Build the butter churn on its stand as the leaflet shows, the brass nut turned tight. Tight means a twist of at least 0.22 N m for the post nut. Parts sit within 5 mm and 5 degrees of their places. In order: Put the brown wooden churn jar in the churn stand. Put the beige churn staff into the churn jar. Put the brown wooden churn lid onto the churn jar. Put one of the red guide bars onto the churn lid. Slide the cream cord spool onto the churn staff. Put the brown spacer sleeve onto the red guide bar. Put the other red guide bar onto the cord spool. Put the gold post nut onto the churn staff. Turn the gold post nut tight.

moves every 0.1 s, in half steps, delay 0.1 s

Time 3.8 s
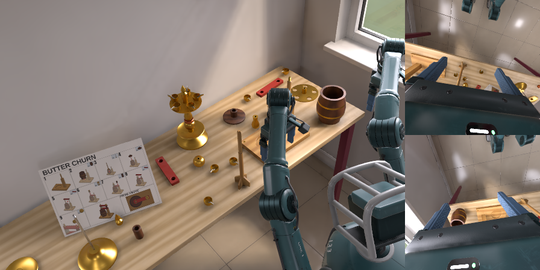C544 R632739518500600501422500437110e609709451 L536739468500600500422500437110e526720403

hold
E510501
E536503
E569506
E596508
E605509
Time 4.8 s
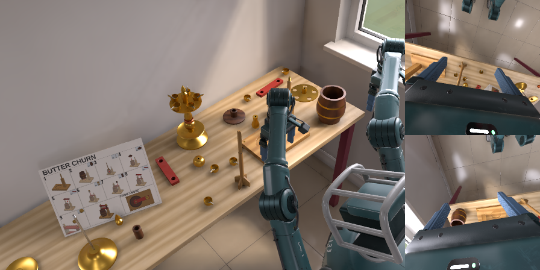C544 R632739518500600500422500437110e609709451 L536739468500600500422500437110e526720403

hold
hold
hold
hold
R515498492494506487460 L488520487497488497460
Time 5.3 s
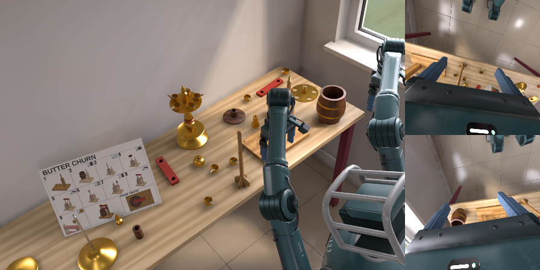C544 R632739518500600500422500437110e609709451 L536739468500600500422500437110e526720403

R529496485487514474460 L474540475493476493460
R537494478482520462460 L465552467491466490460
R540492475477522456460 L466554466489462488460
R543492473474526453460e467524529 L468554464489458485460
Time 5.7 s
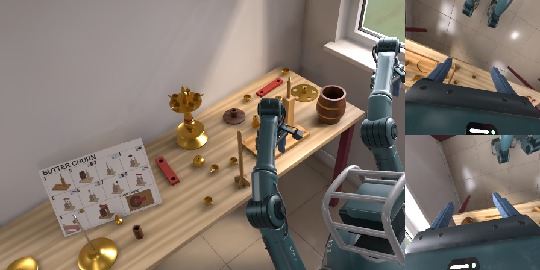C544 R637739515515599492418508443090e605711453 L532746464504600496432500426090e518719398

R537490469476528452464e467526527 L467552463491454484465
R532488466476528452500e465530526 L465552464492450483500e448504450
R526488466476530452500e463534528 L466550466492448483500e452506449
R520488466476530452500e463536528 L468550467493448480500e451508445
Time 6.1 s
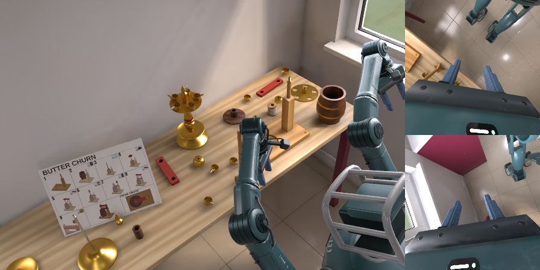C544 R645736508545583467414530458049e598717459 L524758456519598493464501407049e505720388

R512488462474532453500e460542528 L468550467496446477500
R505488461476532455500e445568544 L466550468498444477500e438524434
R498490459477534456500e434598559 L466548471500444479500e436534431
R485492457477536456500e435628571 L466548471503444479500e442538426
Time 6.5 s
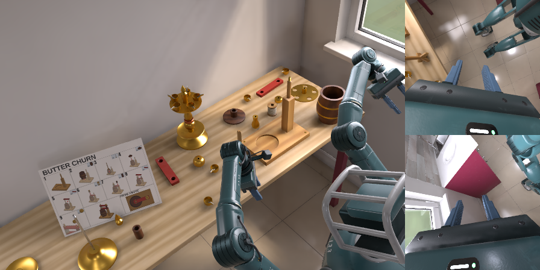C544 R648734500558557442420552470045e589727466 L517769449535594501503500400046e494723375

R476492455478536458500e452638570 L466548471503444479500e442546420
R466494453481536461500e472648571 L468546473505448479500e445554420
R457498452482538462500e491644562 L467544476508452482500e452558422
R452504452485538465500e515648562 L466542477508454485500e460560423
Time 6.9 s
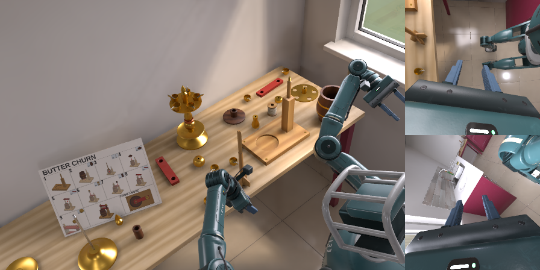C544 R642732490553531421431570481045e579754480 L510779443545587520540500409046e482732360

R448508450490538468500e538644557 L466542477509454486500e469564423
R442512450494538473500e563638556 L466540477509458486500e476562425
R438518451499540474500e596630559 L469538477509462489500e482560432
R436524453503538476500e598606544 L471534480508466491500e488562438
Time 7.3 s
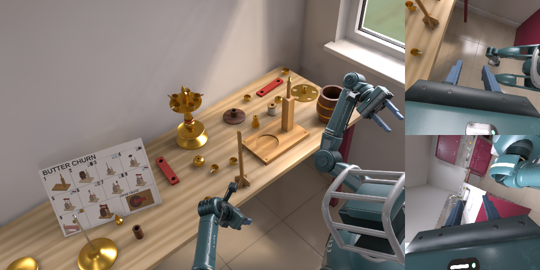C544 R630734480535515408445583493045e585783492 L503787439544580540567500426046e475745344

R439532456508538479500e613582539 L473534481509468492500e492564443
R441534459514536482500e637558539 L470534479509472492500e497558446
R448540463518536484500e629536530 L471534480509474495500e503556446
R455542471522534486500e630512523 L474532480507476496500e504554453
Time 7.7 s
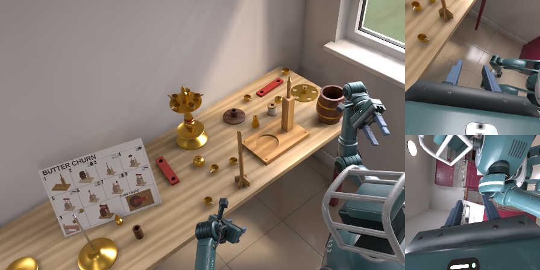C544 R617741471513518403458590511045e609802501 L497794435538575554582500443046e473758331

R460542479523532487500e639492518 L476528482507478496500
R467544487526530487500e630480510 L477526483506482497500
R471548494531530486500e629458503 L484520488503488497500
R471552504536532484500e629440494 L492510494
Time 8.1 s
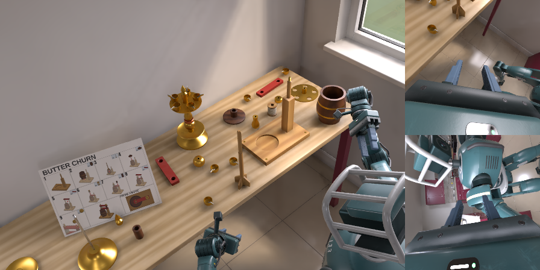C544 R609751467495534406472590534045e635802504 L492800431531571563590501455046e475768322

R475558517541534482500e621428485
R476564533545534481500e606426478
R478568547545534478500e585426475
R481568560547534477500e562436477 Le500500500
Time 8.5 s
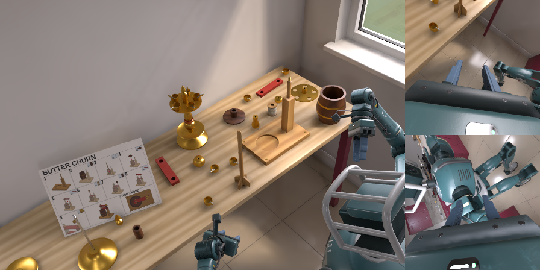C544 R604764472481561423495577563045e659788501 L491801431531571563590500456046e475769321

R485570573547532477500e542446481 Le500502500
R488572583547530474500e526458484
R492572587545530473500e513468491
R498574591547530471500e504482496
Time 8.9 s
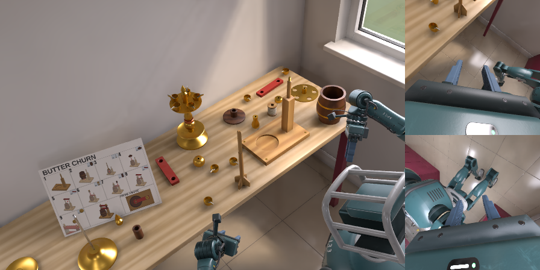C544 R601778487481586452523551582045e669777497 L491801431531571563590500456046e475769321

R502574592545530473500e501494499
R508572590544528474500
R511566581541526477500
R515558567535520479500
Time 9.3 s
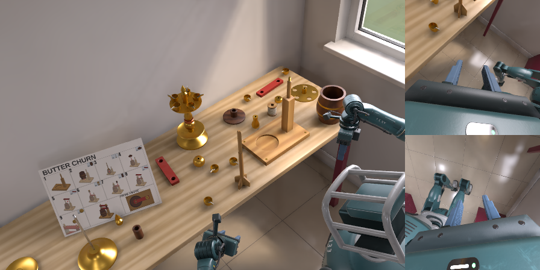C544 R603793506492598484548518586045e670775497 L491801431531571563590500456046e475769321

R513542547528514486500
R507522523
hold
hold
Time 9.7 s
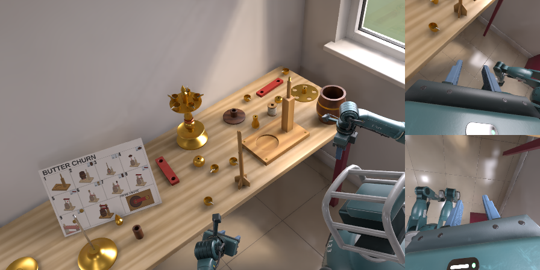C544 R605801514500600500555500583045e671777496 L491801431531571563590500456046e475769321

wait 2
R499496499 L500498500
R499486501e499486501 L500488500e500490497
R499472501e499470501 L500474500e500474500
R500460500e500458500 L500460500e500460497
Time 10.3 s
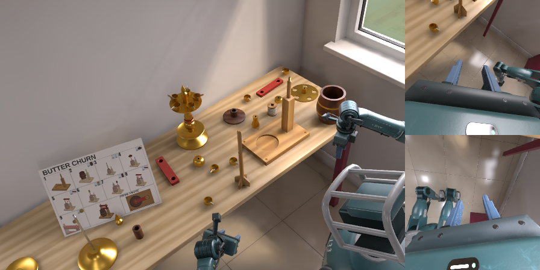C544 R605798514500600500555500583045e670776496 L491799431531571563590500456046e475769321

R501450499e499454501 L500448500e501454499
R500452500e496458501 L500450500e500458500
R500458500e497462503 L500456500e500462500
R500460500e499462501 L500462500e500462500
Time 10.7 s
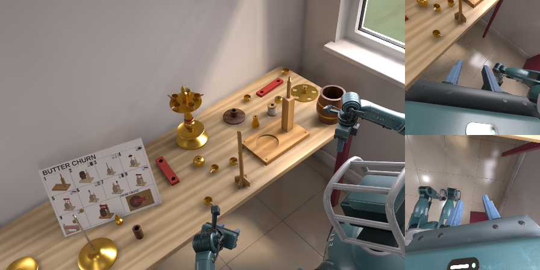C544 R605789514500600500555500583045e670767497 L492789431531571563590500456046e475760321

R500462500e500462500 L500462500e500460500
R500462500e500460500 L500462500e500460497
R500460500e500458500 L500458500e500458500
R500458500e500456500 L500456500e500458497
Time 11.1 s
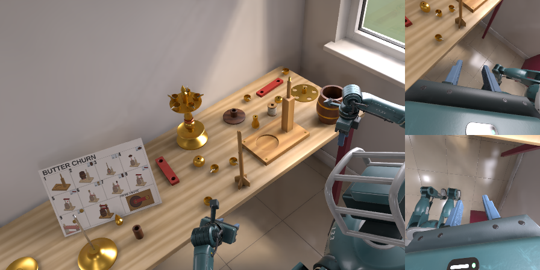C544 R605782514500600500555500583045e670759497 L491782431531571563590500456046e475752321

R500458500e500456500 L500458500e500458500
R500460500e500458500 L500460500e500458500
R500464500e501460499 L500464500e500458497
R500472500e503462497 L500472500e500462497
